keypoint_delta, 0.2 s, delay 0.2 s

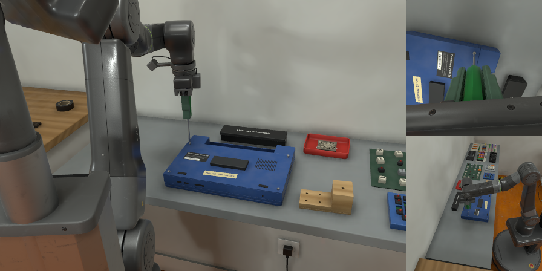R -72 467 1021, 0 100 -1, 6 1 100, 24. Base. Camera 1438, -3 47 88, 100 5 0

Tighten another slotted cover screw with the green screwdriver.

R499504500517499531484499472 B500500500
